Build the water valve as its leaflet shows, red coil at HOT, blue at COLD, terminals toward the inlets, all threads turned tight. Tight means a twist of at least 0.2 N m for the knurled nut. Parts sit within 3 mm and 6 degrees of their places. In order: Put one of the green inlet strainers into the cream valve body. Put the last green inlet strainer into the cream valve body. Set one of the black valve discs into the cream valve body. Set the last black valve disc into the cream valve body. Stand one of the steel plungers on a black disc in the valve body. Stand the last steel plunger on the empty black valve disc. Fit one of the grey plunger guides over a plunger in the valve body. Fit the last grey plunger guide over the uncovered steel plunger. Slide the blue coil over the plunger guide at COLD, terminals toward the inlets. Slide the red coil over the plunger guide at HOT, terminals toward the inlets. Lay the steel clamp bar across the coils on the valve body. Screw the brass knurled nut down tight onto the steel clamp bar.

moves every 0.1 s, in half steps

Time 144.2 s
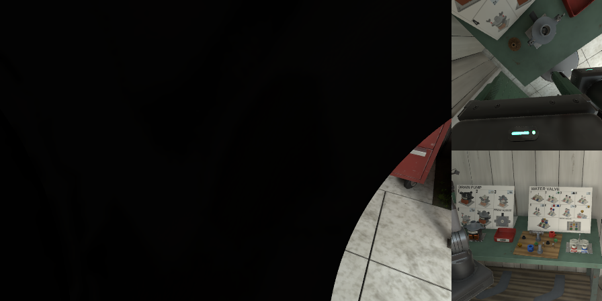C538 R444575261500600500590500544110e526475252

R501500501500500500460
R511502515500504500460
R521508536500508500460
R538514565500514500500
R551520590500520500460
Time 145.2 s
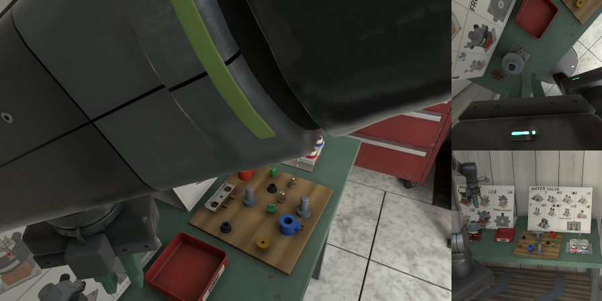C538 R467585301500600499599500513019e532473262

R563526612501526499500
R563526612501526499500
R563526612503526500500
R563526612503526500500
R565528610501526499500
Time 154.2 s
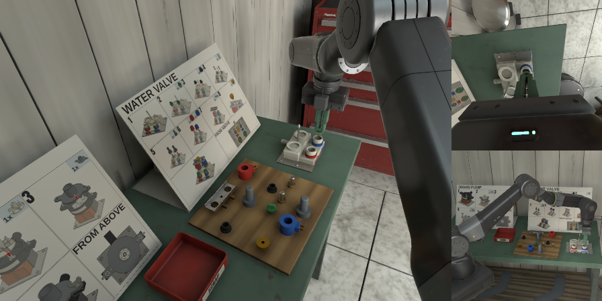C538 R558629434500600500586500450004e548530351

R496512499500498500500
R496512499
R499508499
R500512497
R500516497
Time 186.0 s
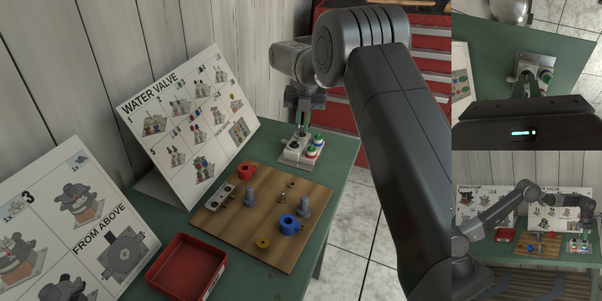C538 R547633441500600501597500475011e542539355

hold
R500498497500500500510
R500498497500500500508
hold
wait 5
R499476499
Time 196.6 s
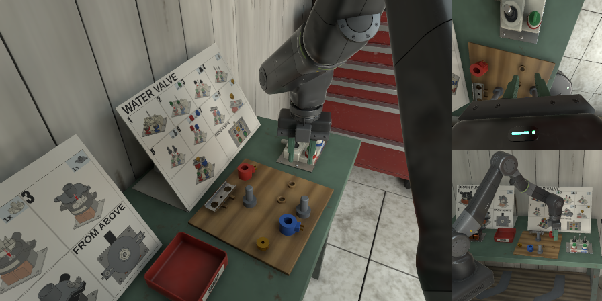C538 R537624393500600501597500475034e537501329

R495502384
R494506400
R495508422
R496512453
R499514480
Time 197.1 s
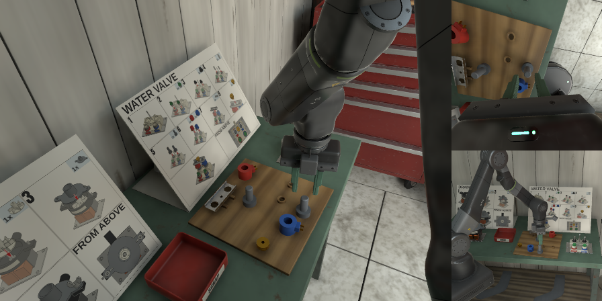C538 R535627373500600500597500475034e536493318

R501512493
hold
hold
hold
R501510499
R501522499
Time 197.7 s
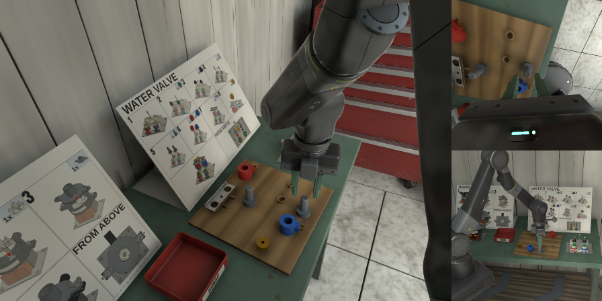C538 R536629372500600500597500475034e535494319

R500528497
R500528497
R501524499
R501516499
R499508499
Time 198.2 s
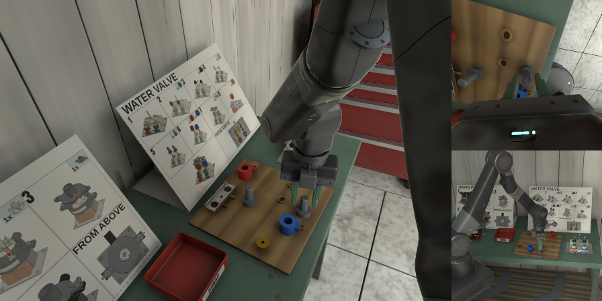C538 R536636372500600500597500475034e534498324

hold
hold
R501498499500500500467
hold
hold
hold
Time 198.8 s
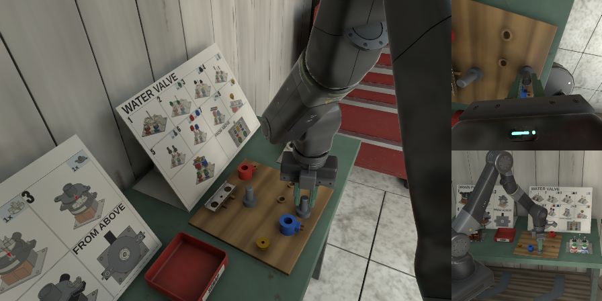C538 R536636372500600500597500475018e534498324

hold
hold
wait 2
R500484497
R500468500
R503446514
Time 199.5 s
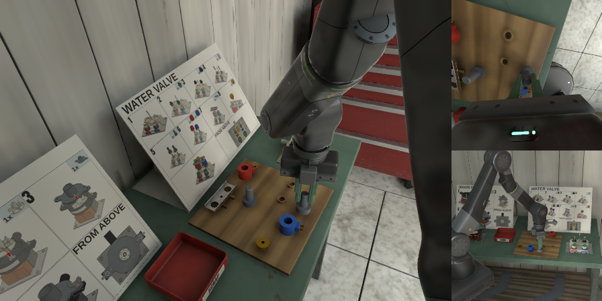C538 R536632373500600500597500475017e535496322

R507432536
R512434573
R516446604
R520460621
R520468626
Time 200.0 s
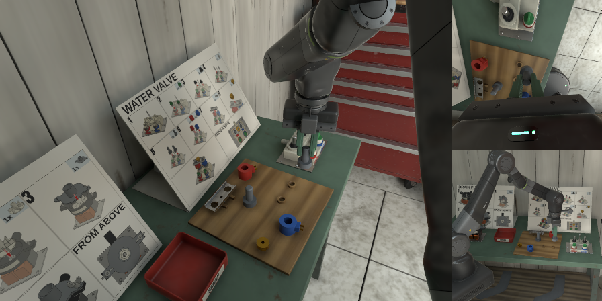C538 R540617398500600499597500475017e539498325

R520470626
R520470624
R520474624
R520480621
R518502605
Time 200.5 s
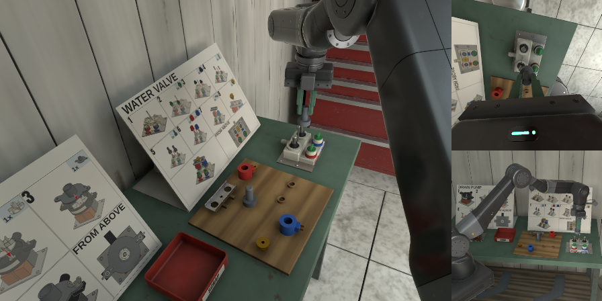C538 R545611432500600499597500475017e542517343

R512522582
R506530546
R501526517
R499514501
R500506497
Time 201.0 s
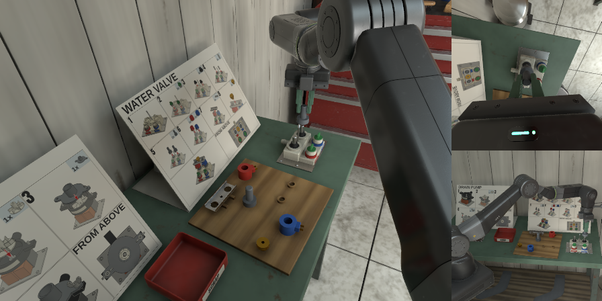C538 R547617441500600500597500475017e543532352

hold
hold
R497498497
hold
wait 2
R500506497
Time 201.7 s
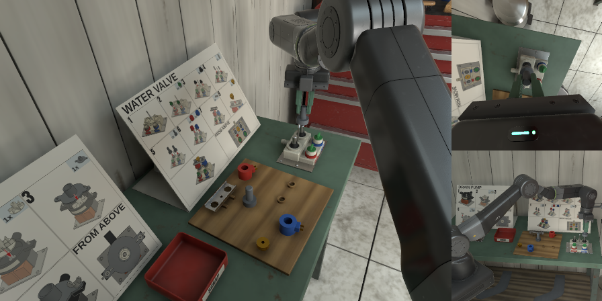C538 R547618441500600500597500475017e543532352

R500512497
R499514499
R499514499
R500524497
R500532497
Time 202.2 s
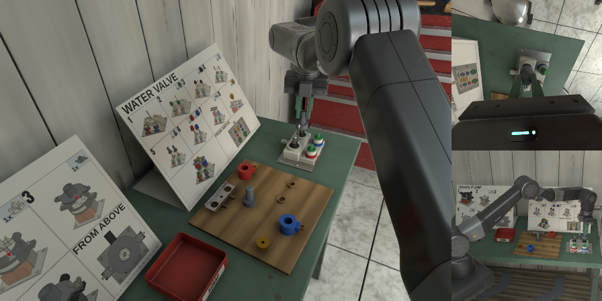C538 R547623441500600500597500475017e543534353

R500532497
R500524497
R500512497
hold
hold
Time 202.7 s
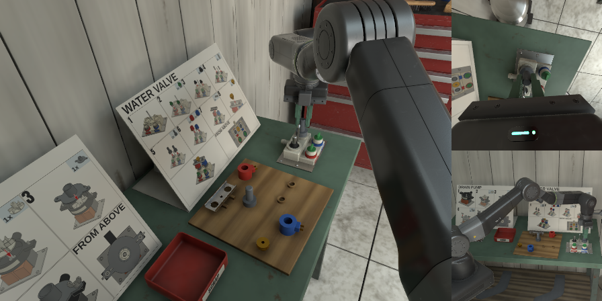C538 R547628441500600500597500475017e542537354

R498498496500500500510
R498498496500500500507
hold
R499498499
hold
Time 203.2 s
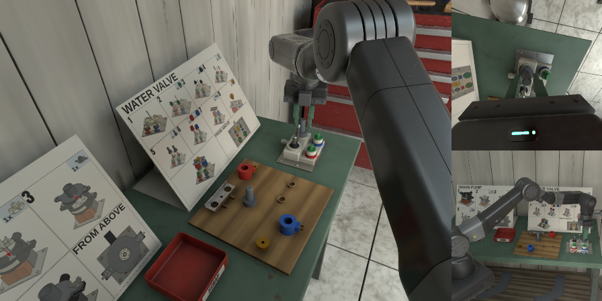C538 R547629441500600500597500475027e542537354

hold
R500498497
hold
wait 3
R500472497
R495450493501500499509
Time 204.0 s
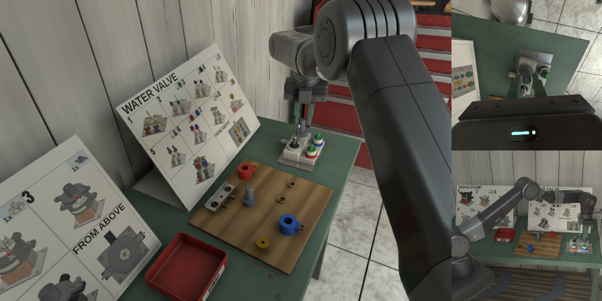C538 R547625441500600500597500475024e542536354

R480452471
R461472445500500500500
R444486422
R433498404
R429506397
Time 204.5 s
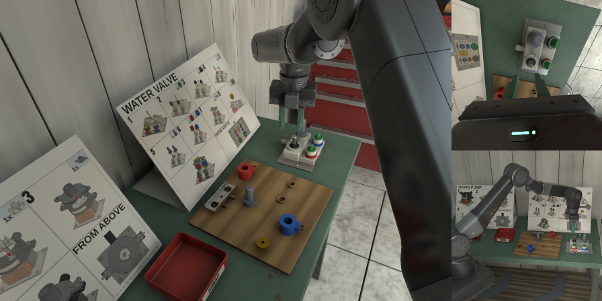C538 R533620422500600501597500475033e537518343

R427508396
R429508397
R429508397
R430510398
R432510403
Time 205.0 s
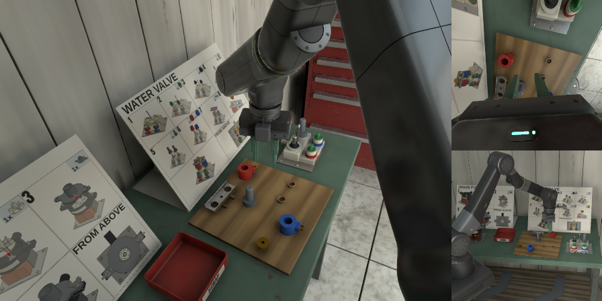C538 R514623395500600501597500475033e526504327

R441512414
R452514431
R471518457
R488516481
R500510494
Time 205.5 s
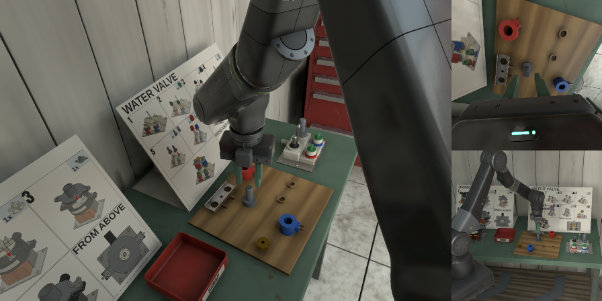C538 R505628382500600500597500475033e520501321

R501504499
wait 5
R501500499
R503500500
hold
hold
